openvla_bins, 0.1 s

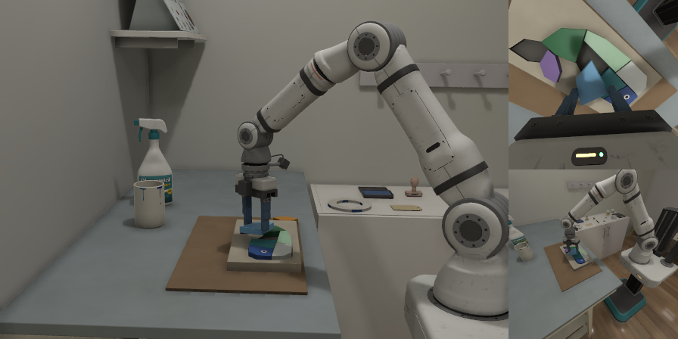R 5 135 1358, 1 99 17, 64 12 -76, 58. Base. Camera 509, 1 -98 -22

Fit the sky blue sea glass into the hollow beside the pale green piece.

134 129 132 128 111 124 125 128 128 128
